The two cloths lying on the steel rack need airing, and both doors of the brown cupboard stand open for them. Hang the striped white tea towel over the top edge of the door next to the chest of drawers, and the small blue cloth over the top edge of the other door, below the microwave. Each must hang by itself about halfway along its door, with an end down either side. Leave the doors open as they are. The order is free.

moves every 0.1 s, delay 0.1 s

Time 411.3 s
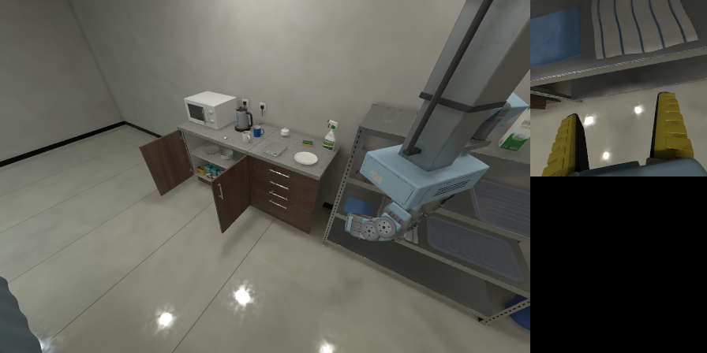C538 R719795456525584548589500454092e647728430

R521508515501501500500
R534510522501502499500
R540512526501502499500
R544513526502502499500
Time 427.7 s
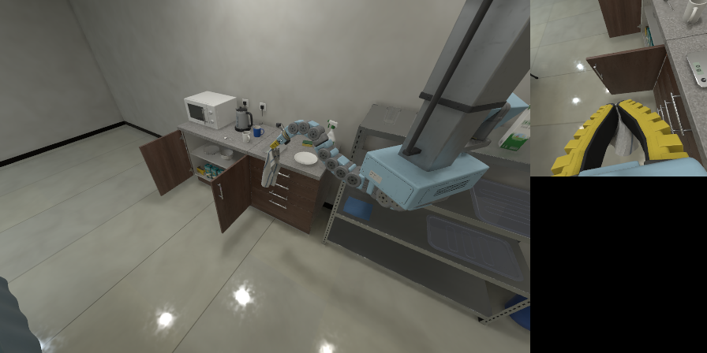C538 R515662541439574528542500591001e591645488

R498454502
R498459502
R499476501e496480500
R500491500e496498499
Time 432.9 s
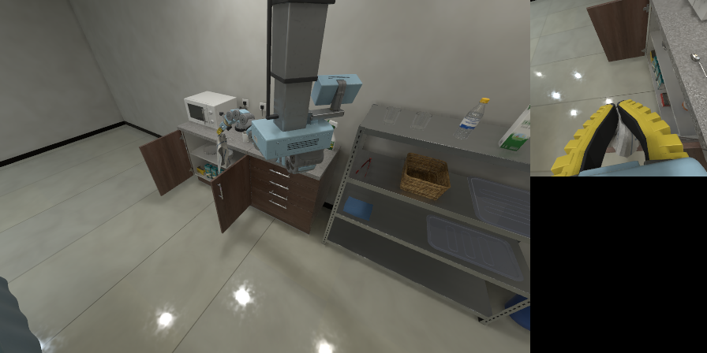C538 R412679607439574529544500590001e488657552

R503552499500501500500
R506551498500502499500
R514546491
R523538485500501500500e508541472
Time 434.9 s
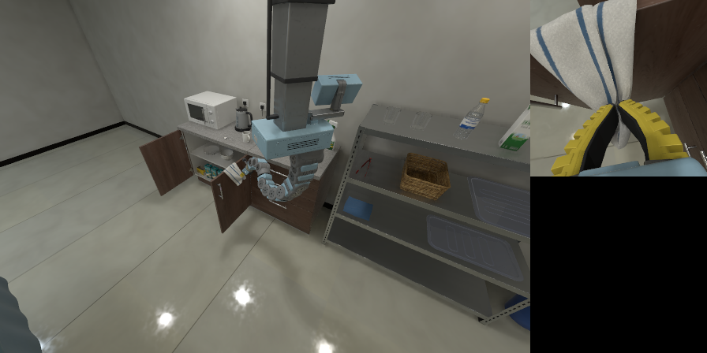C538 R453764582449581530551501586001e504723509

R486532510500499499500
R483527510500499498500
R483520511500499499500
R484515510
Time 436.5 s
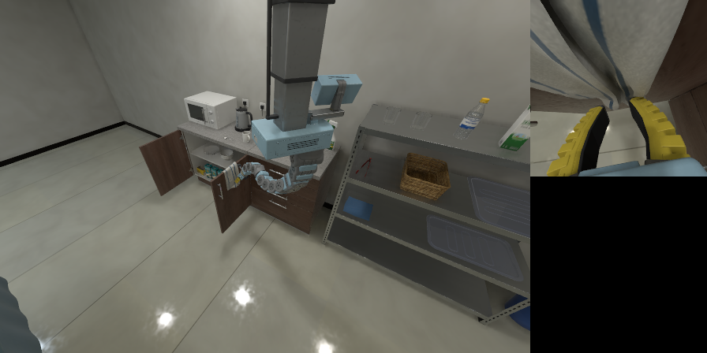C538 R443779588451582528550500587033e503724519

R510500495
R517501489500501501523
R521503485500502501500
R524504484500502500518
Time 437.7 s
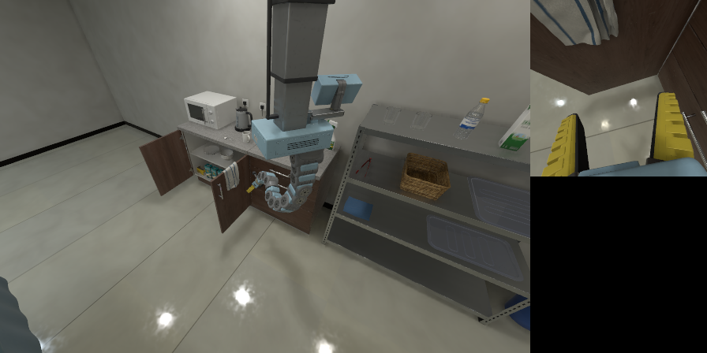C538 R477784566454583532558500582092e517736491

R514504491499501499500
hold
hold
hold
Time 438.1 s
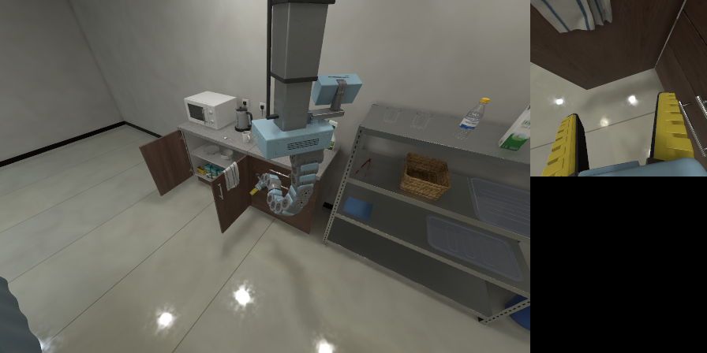C538 R483785563456584533559500581092e520737485

B502498500
B507492500
B514481500
R503501498 B522470500
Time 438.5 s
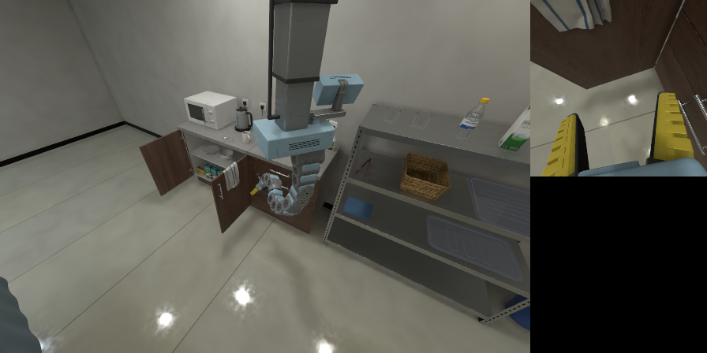C538 R486785561456584532559500581092e524737483

B530462500
B534457500
B535454500
B535455500
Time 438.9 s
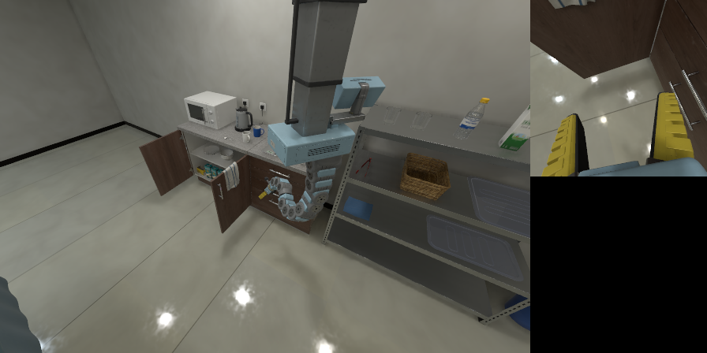C538 R507786547456584532559500581092e544737470

B531460500
B525468499
B518478499
B508488500
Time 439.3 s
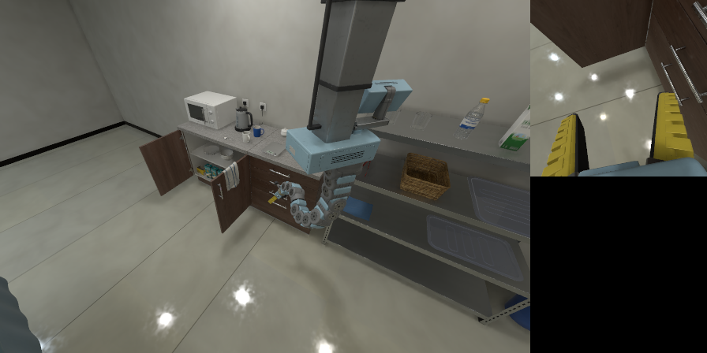C538 R522786538456584532559500581092e558737462

hold
hold
hold
hold
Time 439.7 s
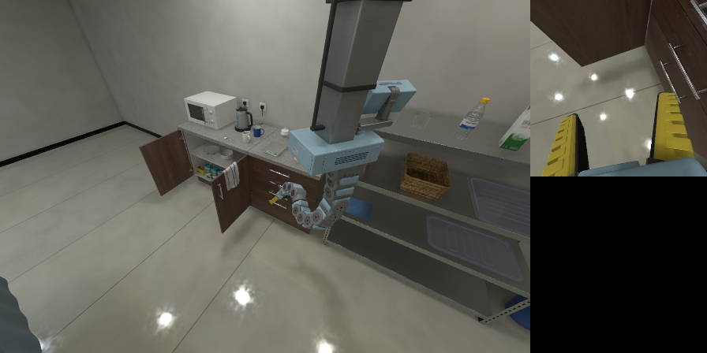C538 R523785537456584533559500581092e561737460

hold
hold
hold
R503500499500501500500
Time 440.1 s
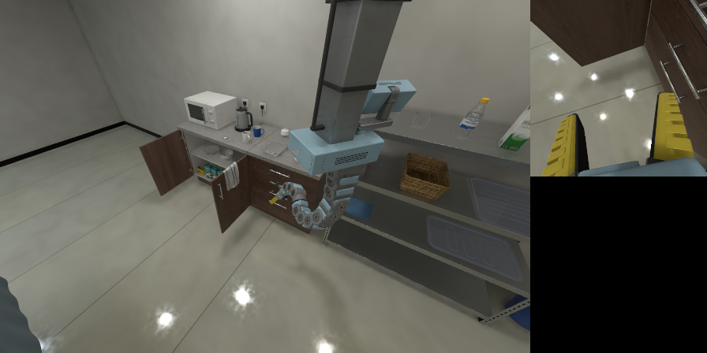C538 R523786537456584532559500581092e561737459

R517502495500504500500
R534505491500508500500
R545508487500511500500
R550509486499512499500e518506475
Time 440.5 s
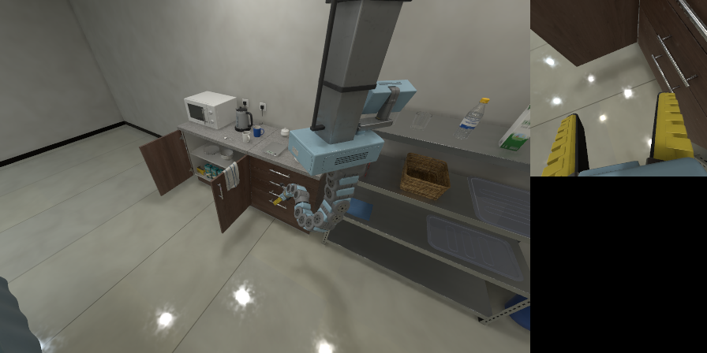C538 R536787533459583537567500574092e565739452

R551509485499513499500e519505476
R552508485500513499500e516504475
R552509485500513499500e513503478
R552510485499513499500e512503481
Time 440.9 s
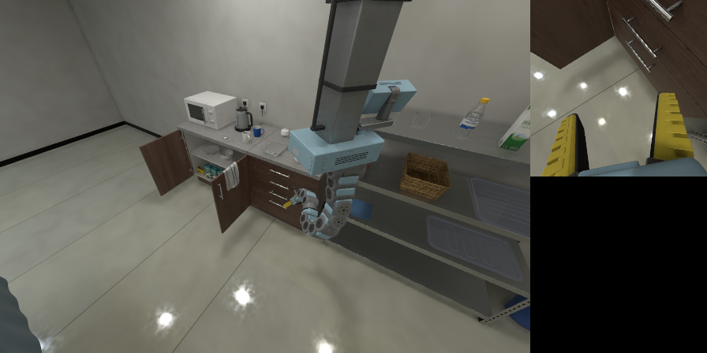C538 R559791527467584544580500560092e573741442

R552508486499513499500e510502483
R553508486499513499500e509502485
R552509485499513499500e508502488
R552508486499514499500e507502491
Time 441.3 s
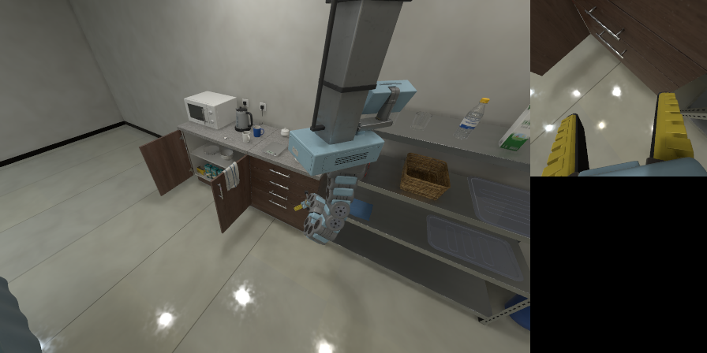C538 R579794521475584548589501545092e576741437

R552508486499514499500e505502494
R553509486499514499500e506503497
R553508487500514499500e507504500
R554507489500515499500e508504504
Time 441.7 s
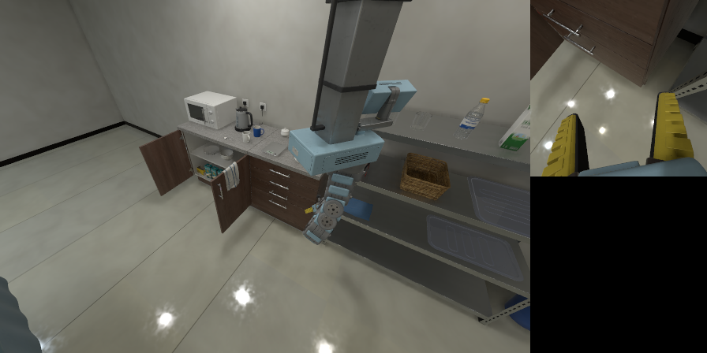C538 R605797515487584552597501523092e580743434

R554506491500517499500e508503508
R555505494500518499500e509503511
R554505494499519499500e511504513
R553505494499519499500e512504514
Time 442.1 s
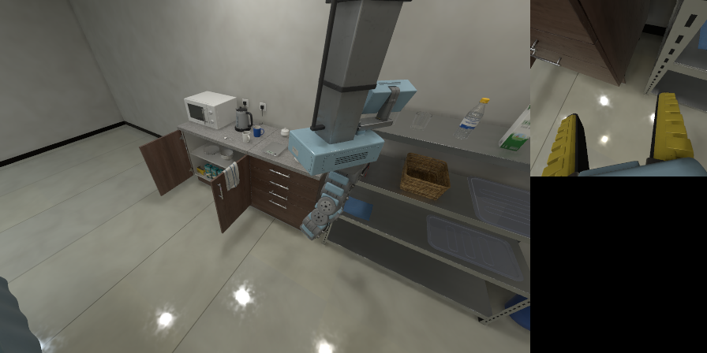C538 R629800511501584554600501497092e585745439

R552506494500519499500e513503515
R552505495500519499500e515503516
R553504497500518499500e519503518
R554504500500517499500e523503520
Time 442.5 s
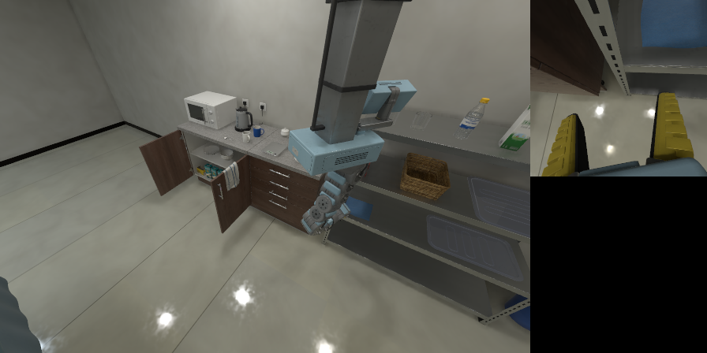C538 R649802510514584552596501473092e590746444

R553505507500515499500e527502523
R553505514501512498500e532502524
R550504520501509498500e536501524
R548503524501507498500
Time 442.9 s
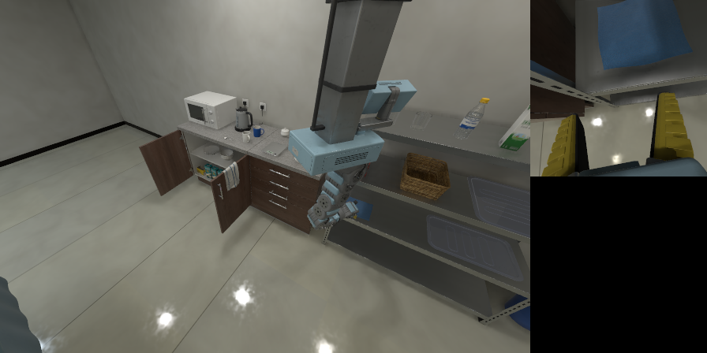C538 R675805515526583549588500453092e607748457

R545504527501505498500
R543503527502504498500
R537501523502504499500
R527502517501503499500
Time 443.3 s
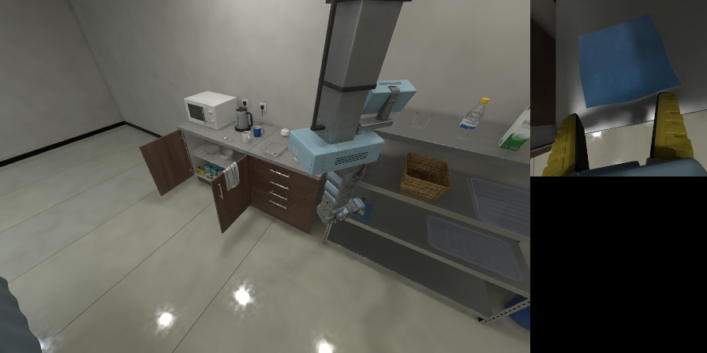C538 R692807526530581549585500448092e620747465

R515500510
hold
hold
hold
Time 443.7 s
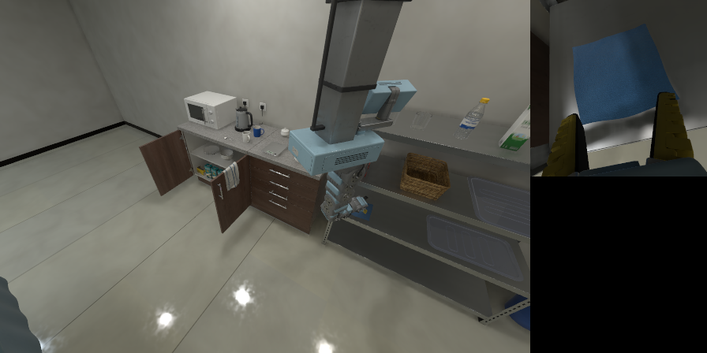C538 R697807529532581549584500446092e627745469

hold
hold
hold
R501500501
hold
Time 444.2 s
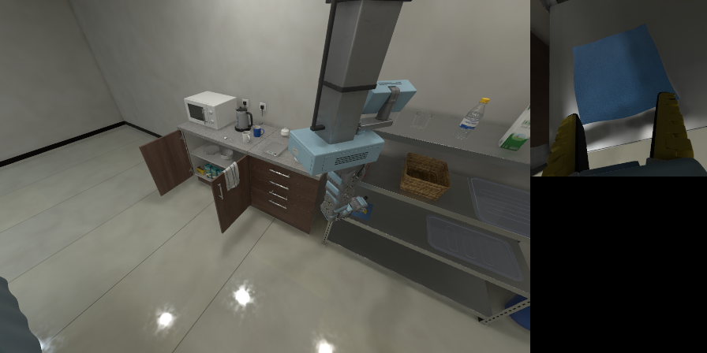C538 R697807529532581549584500446092e627745469

hold
hold
R504512507500501500500
R509524514500502501500
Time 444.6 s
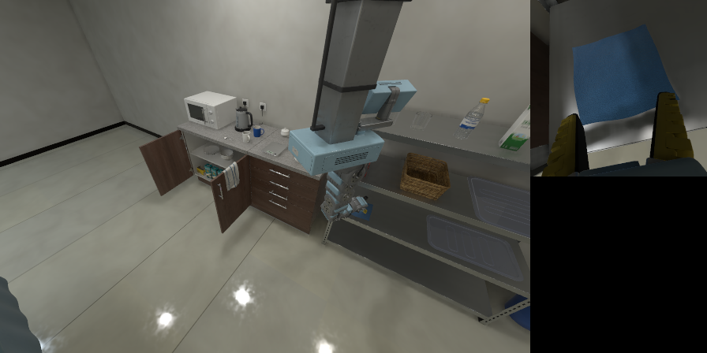C538 R698809530532581549584500445092e629745470

R511528517500502501500
R509528514500502500500e524502507
R506524509
R503519505500501500500
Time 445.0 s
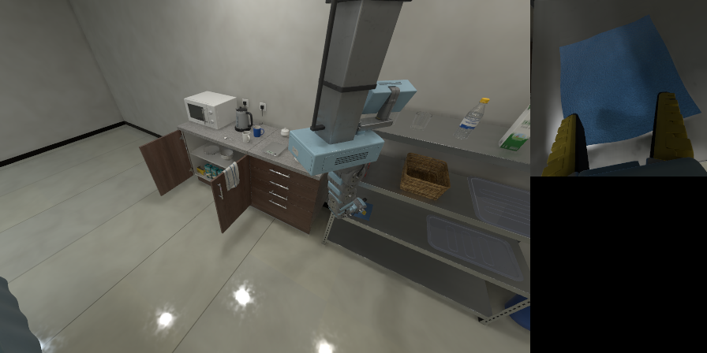C538 R702821537533581548582500443092e639745474

R501515501
R499514499500500500491
R499508498
R498502498500500501482
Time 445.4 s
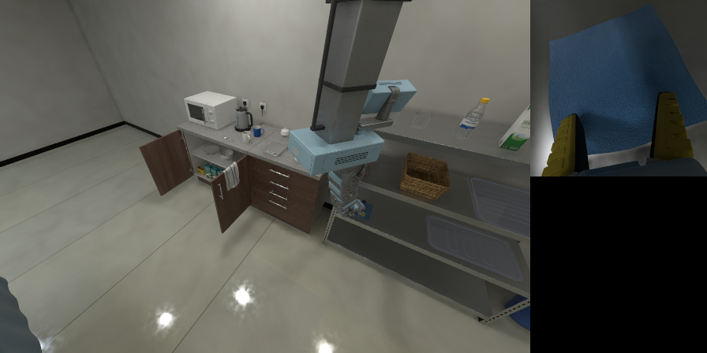C538 R703826538534581548582500443090e643745475

hold
R496505498499500501490
hold
R496505498500500501490
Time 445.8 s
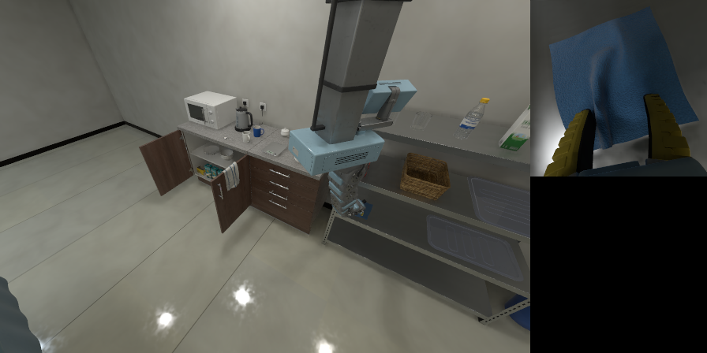C538 R703825537534581548582500443067e642745475

R496505497500500501490
R495505497500500500490
R495505497500500500490
R496505497500500501490
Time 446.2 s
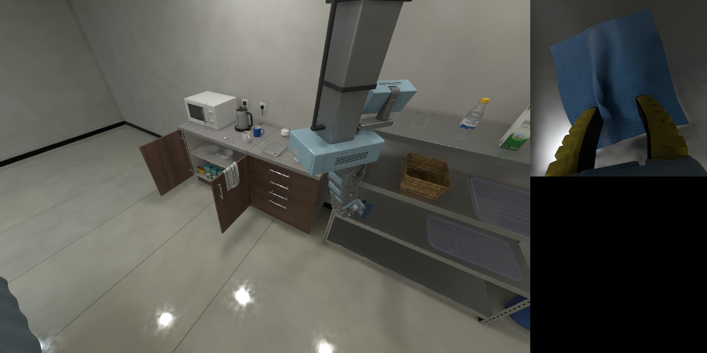C538 R703825537534581548582500443050e641746474

R497505497500500501490
R496505497500500501490
R495505497499499501490
R496505498499499500490
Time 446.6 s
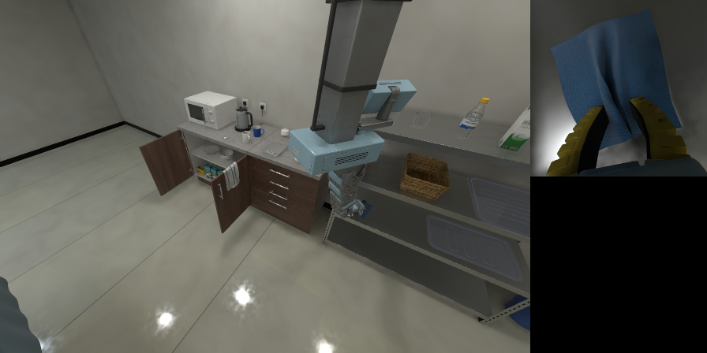C538 R702825536534581548582500443032e640746474

R496505498500500500490
R496505497500500501490
R497505497500500501490
R497504497500500500491
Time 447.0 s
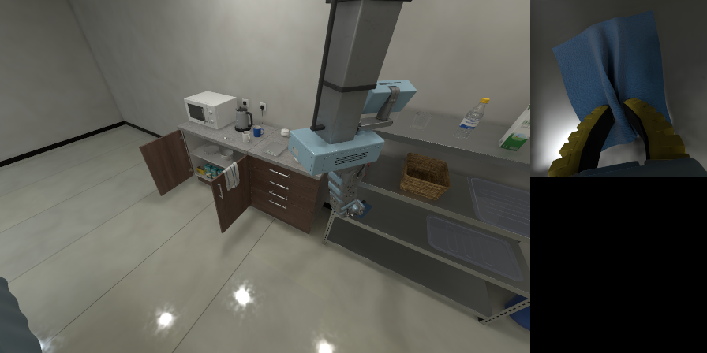C538 R702825536533581549582500443015e640746473

R496504497500500500492
R497504498500500501495
hold
hold
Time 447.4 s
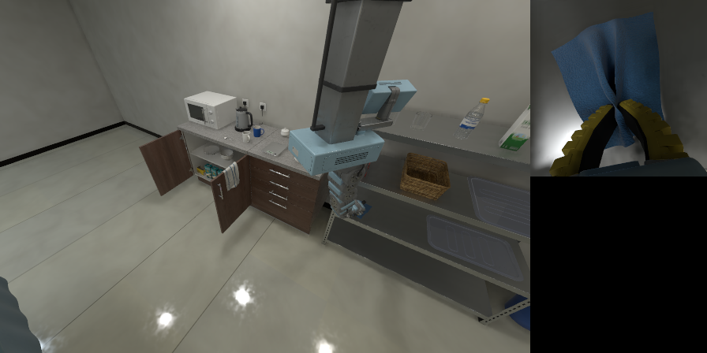C538 R702825535533581549582501443003e640747473

R498503498499500500506
R497503498499500500495
R497503498
R497503498
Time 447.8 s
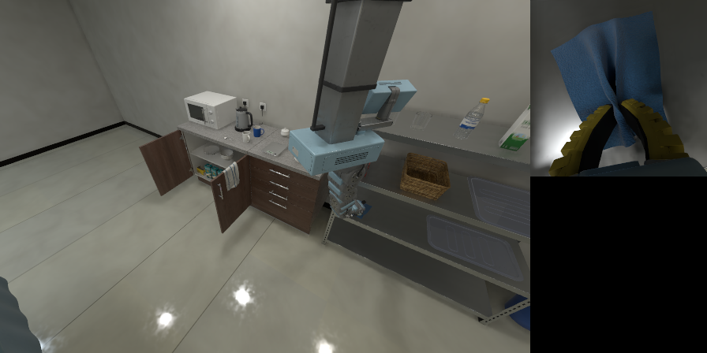C538 R701825535533581548582500443005e639747473

R497503498
R497503498
hold
hold
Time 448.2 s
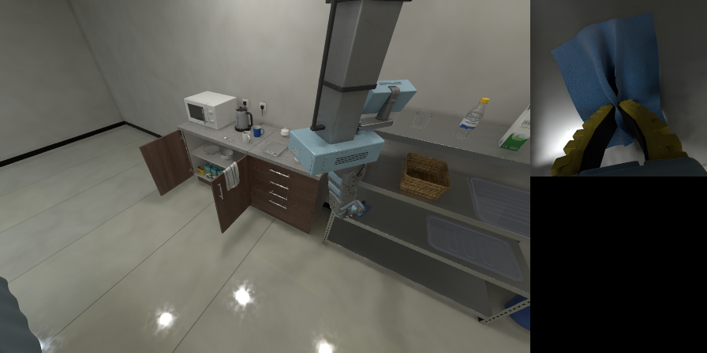C538 R701825535534581548582500443001e639747473

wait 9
R496495496
R494485492
R491476490
R490469488e473497496
